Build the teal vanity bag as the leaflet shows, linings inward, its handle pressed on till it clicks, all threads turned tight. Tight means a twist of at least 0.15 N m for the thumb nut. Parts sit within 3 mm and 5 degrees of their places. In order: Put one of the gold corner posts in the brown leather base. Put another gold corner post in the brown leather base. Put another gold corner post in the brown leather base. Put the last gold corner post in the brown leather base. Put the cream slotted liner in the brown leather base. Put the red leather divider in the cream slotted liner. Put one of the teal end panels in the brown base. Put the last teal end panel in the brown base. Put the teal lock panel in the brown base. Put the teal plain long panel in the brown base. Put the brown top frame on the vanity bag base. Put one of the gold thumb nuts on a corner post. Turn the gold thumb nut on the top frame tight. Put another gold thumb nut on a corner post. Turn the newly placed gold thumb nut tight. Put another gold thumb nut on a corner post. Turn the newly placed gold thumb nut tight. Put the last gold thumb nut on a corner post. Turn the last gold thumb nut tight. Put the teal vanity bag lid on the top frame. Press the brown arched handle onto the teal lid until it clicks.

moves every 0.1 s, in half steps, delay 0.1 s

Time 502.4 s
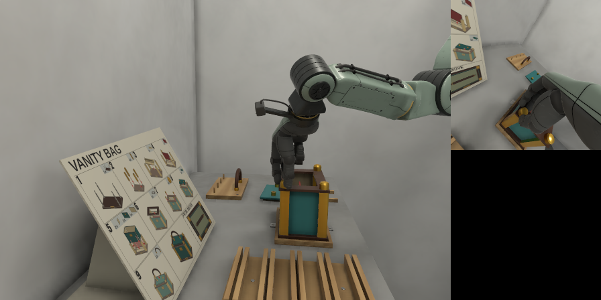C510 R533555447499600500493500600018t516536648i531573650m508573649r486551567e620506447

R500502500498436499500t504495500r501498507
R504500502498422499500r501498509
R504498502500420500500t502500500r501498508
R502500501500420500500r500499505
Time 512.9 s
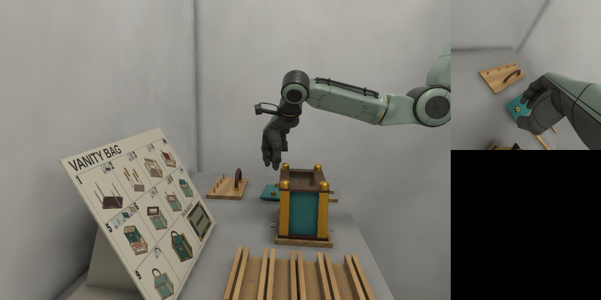C510 R537560512500600500488500599027t519533648i531579650m508579649r487548580e630515474

R504520502
R501506498
hold
hold
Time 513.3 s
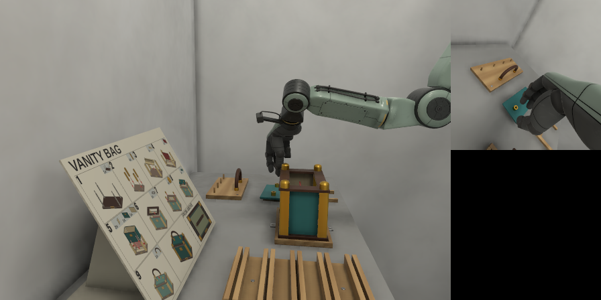C510 R539565514501600501491499600027t519533648i531579650m508579649r487548580e631515474

hold
R499508511500506500500t500499500i500502500m500502500
R501516527500512500500t500495500i500505500m500506500
R504528548500522500500t500492500i500508500m500509500
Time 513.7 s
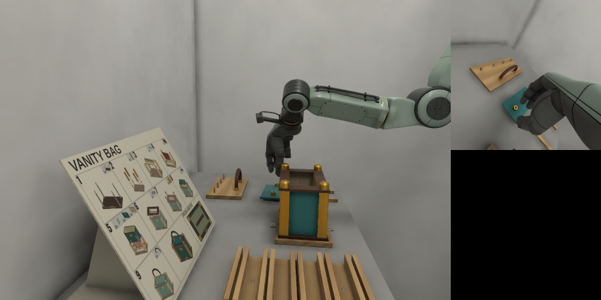C510 R539566515501600501493499600027t519533648i531580650m508579649r487548580e630515475

R507538565502530501500t500489500i500510500m500511500
R505544573502532501500t500489500i500511500m500511500
R506542571500532500500t500489500i500511500m500511500
R504530553500524500500t500489500i500511500m500511500
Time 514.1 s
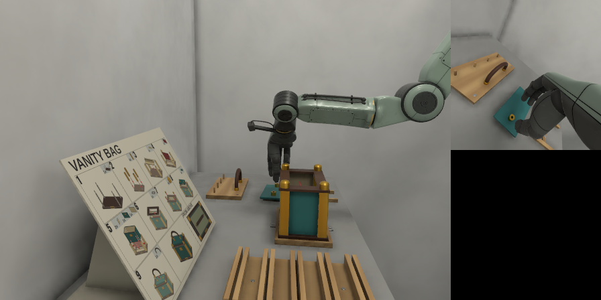C510 R540575530501600501516499599054t519520648i531593650m508593649r487548580e622509482

R502518532502514501500t500488500i499511500m500511500
R503508512502506501500t500488500i499511500m500511500
Rt500488500i500511500m500511500
Rt500489500i500511500m500511500
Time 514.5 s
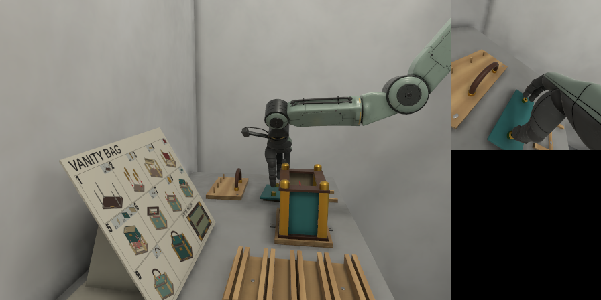C510 R541578536501600501526499597082t519506648i530607650m508607650r487548580e619507484

R500500500t500489500i500511500m500511500
Rt500489500i500511500m500511500
Rt501490499i500506500m500510500
Ri500505499
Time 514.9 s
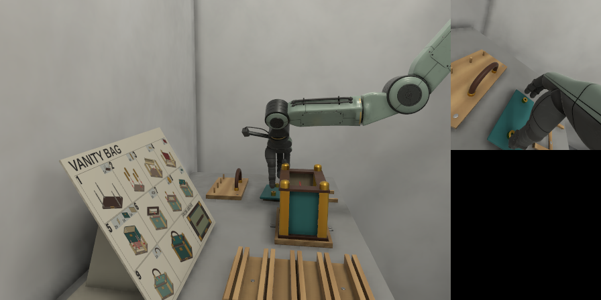C510 R541578536501600501526499597111t519491648i531622650m508621650r487548580e619507484

hold
hold
hold
R504514500
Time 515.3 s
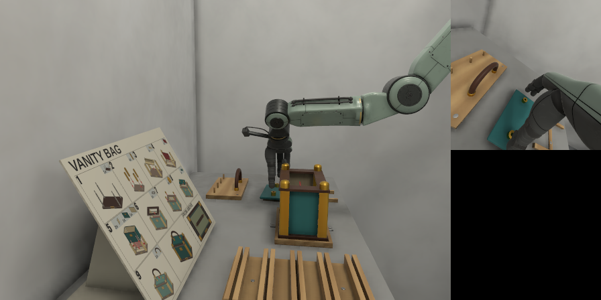C510 R541578536501600501526499597115t520487647i531625649m508626650r487548580e619507484

R509530500
R507536499
R503534499
R500520500
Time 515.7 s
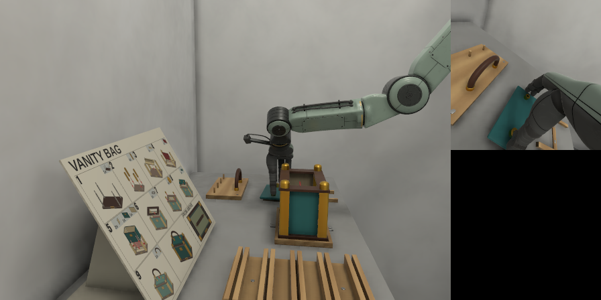C510 R542585536501600501526499597115t520487647i531625649m508626650r487548580e619507484

hold
hold
Rt500502501i500495501m500497501
Rt500505501i500492501m500494500
Rt500508501
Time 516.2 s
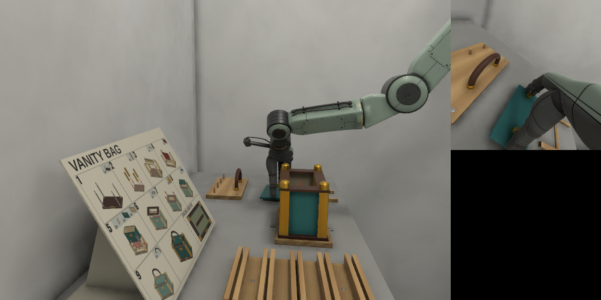C510 R542586536501600502526498597115t520487648i531622650m508625650r487548580e618507484

Rt500506501i500499500m500494500
Rt500500501i500501500m500494500
Rt500501502i500497501m500497501
Rt500507502i499493501m500496501r500501498
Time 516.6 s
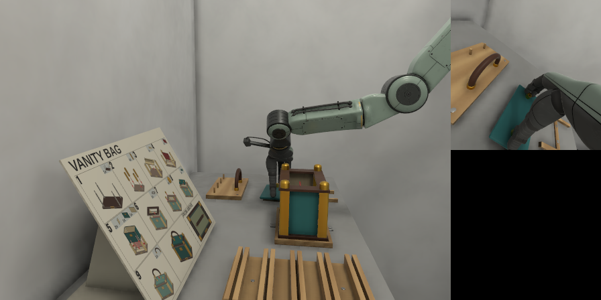C510 R542586536501600502526498597111t520490648i531620650m508621649r487548580e618507484

Rt500513503i499492501m500493501r500500496
R503500499t500514503i499493501m500492501
R503478499t500515503i499493501m501490501r500500497
R502450501r500500497
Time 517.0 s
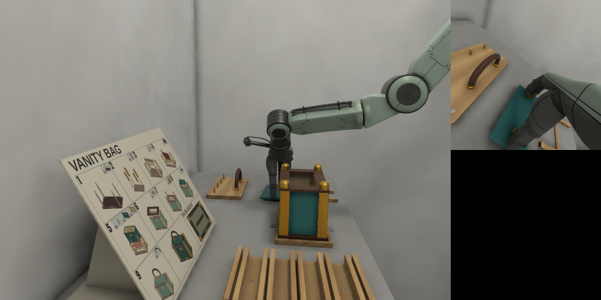C510 R542585536501600501526499597105t520493649i531615650m507619650r487548576e619507484

R501428498500498500500r500500497
R505426494500494500500r500501497
R510438485500484500500i498493500m501492500r500501497
R515450478501474498500
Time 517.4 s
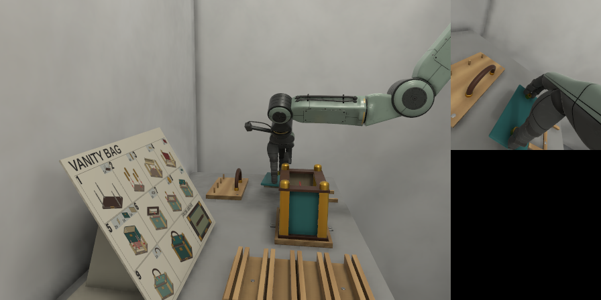C510 R543571535500600501522499598103t519494649i532614651m507617650r486549572e625511482

R520460472499468497500r500501497
R523466466498464499500
R524468467500462500500
R524468469500462500500i498494501r500501498
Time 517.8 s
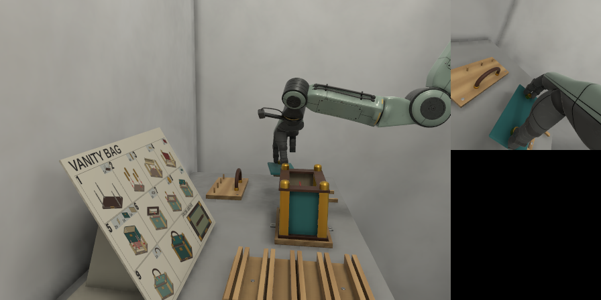C510 R547563529501600501500499600102t519494649i532614650m506617650r486550569e634516479

R522470468498462499500
R520470467498462499500
R519472469498464499500
R519472469498464499500
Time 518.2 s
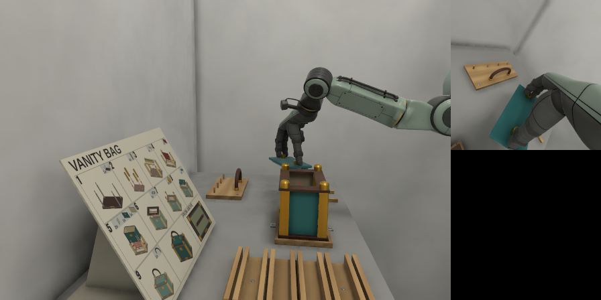C510 R552555521501600501467499594102t519494649i532614650m506617650r486551567e648522476

R519472469500462500500
R518472471500462500500
R516474470498464499500
R516476470498464499500
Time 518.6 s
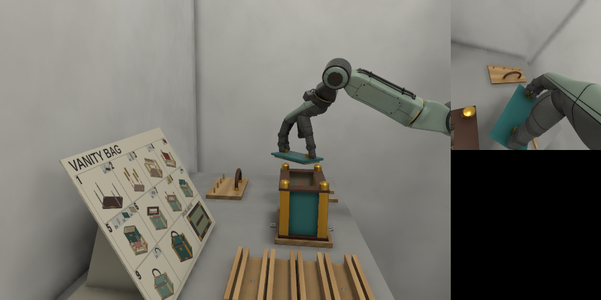C510 R556549514501600501441499581102t519494649i532614650m506617650r486551567e656524474

R515478469498464499500
R512478470497462501500
R511480472497462501500
R511480472498464499500
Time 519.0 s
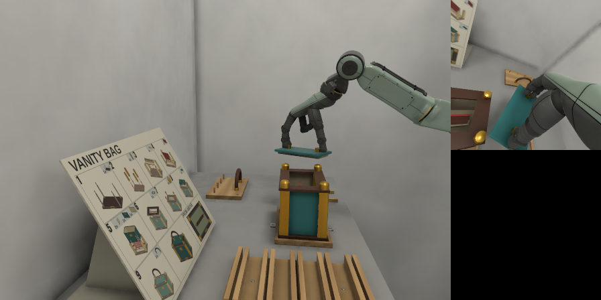C510 R559544507500600501420500560102t519494649i532614650m506617650r486551567e661525474

R509482471498464499500
R507484470498462499500
R507484472500462500500
R504484473499464502500
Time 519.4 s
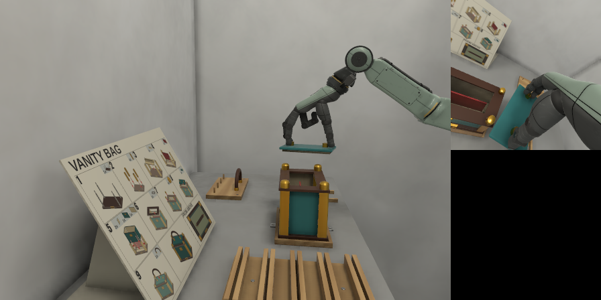C510 R561540502501600500408501538102t519494649i532614650m506617650r486551567e662525474

R502488472497464501500
R501488474498462499500
R499490475498462499500
R499492475498464499500
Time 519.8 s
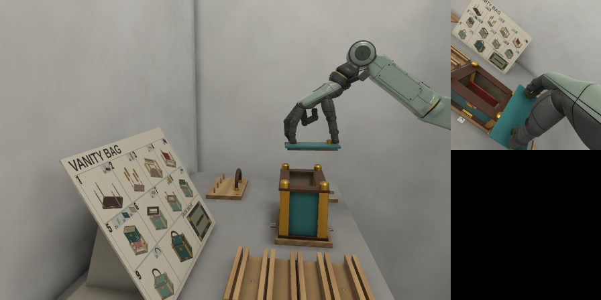C510 R562537496500600500400500510102t519494649i532614650m506617650r486551567e662525474

R499494475498464499500
R497494474499462502500
R494496475499462502500
R492498474498464499500
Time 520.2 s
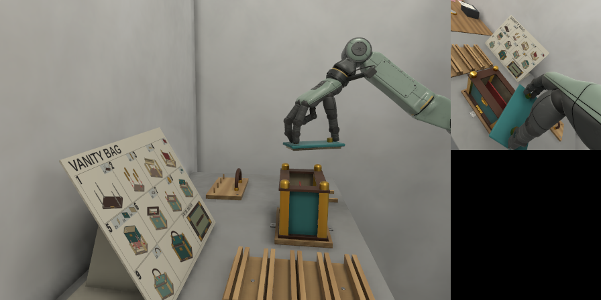C510 R561536489500600500403500477102t519494649i532614650m506617650r486551567e657524476

R491500476498464499500
R489502477498462499500
R489502477500462500500
R489502477499464502500
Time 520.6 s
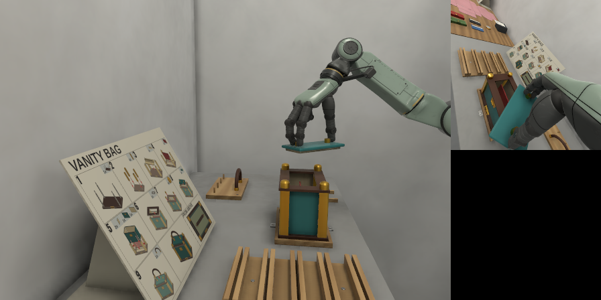C510 R559536484500600500413500450102t519494649i532614650m506617650r486551567e651523479

R487502476497464501500
R487504476498462499500
R486506478500462500500
R484506477500464500500
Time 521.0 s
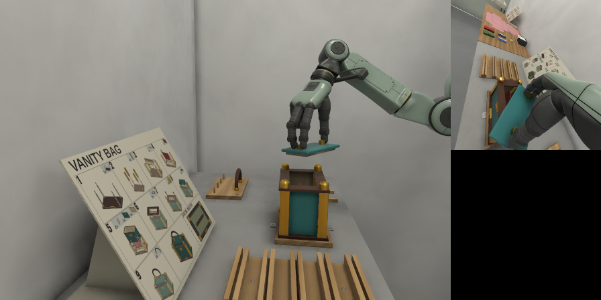C510 R556537479500600499429500430102t519494649i532614650m506617650r486551567e646521480

R484506477499464502500
R484506477497462501500
R483508476498462499500
R482508478500464500500
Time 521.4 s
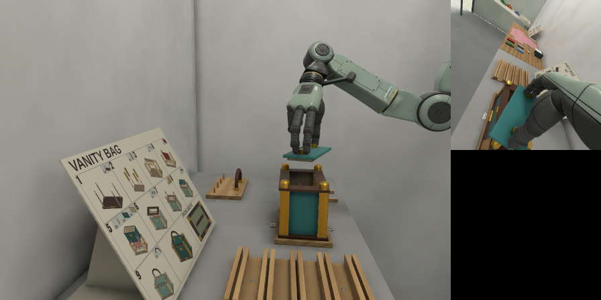C510 R553539474500600499452499412102t519494649i532614650m506617650r486551567e638518481

R482510478499464502500
R483512479499466502500
R491524487500478500500
R496532494500490500500
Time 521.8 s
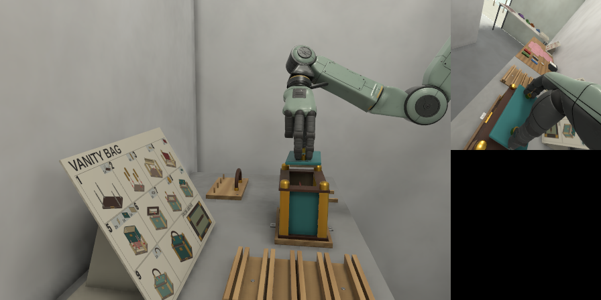C510 R549541469500600499479499402102t519494649i532614650m506617650r486551567e629514481

R499524497
hold
hold
hold
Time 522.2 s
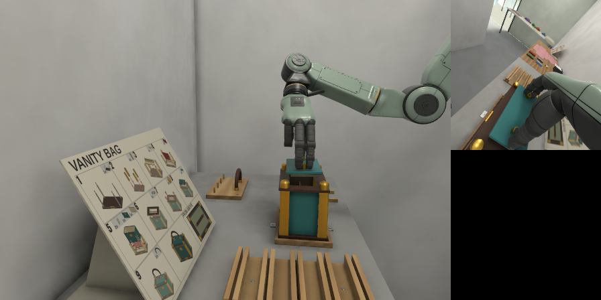C510 R548546468500600499483499401102t519494649i532614650m506617650r486551567e628513481

hold
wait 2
R502510501501500503500
R502520501
R503522499501500503500
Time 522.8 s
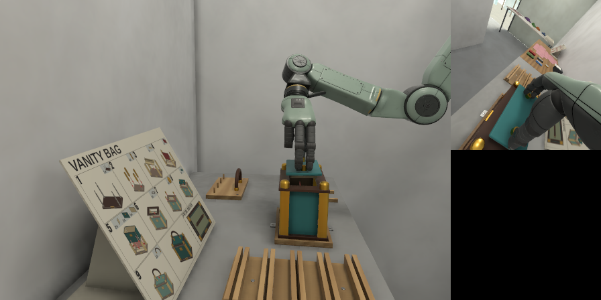C510 R548548468499600499483499401102t519494649i532614650m506617650r486551567e629514481

R501518498501502503500
R500514500501502503500
R500512500
R500510500
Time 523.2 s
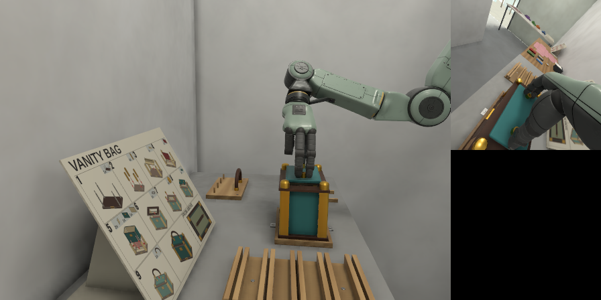C510 R548552468497600500482499402102t519494649i532614650m506617650r486551567e631515480

R500508500
R500504500
hold
hold
Rt500511502i498495501m502495500r500500501
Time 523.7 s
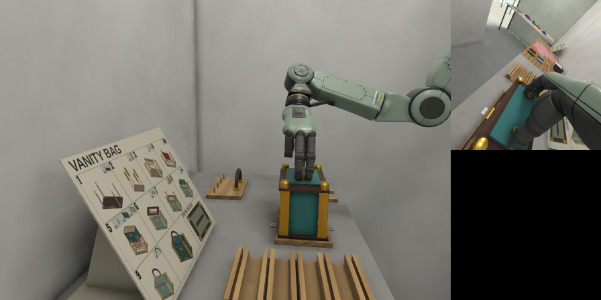C510 R548553468497600500482499402102t519494649i532614650m506617650r486551567e632515480

Rt500504501i498502501m502501500r500499505
Rt500496499i498508500m502507500r500499506
R501500498t500493498i498505500m502508500r500497509
Rt500492498i498508498m502507500r500498508
Rm501504500r500499506
